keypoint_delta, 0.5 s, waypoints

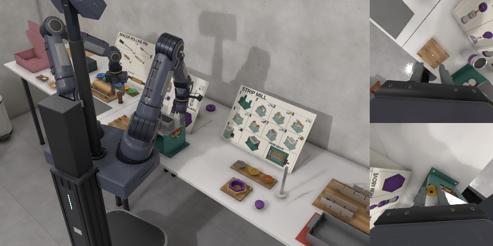R -13 1001 1470, 0 100 0, -14 0 -99, 26. L -359 951 1665, 1 100 0, 100 -1 -4, 40. Base. Camera 1148, 0 57 82, 100 0 0

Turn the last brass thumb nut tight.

R500500500513501463489501539 L500500500
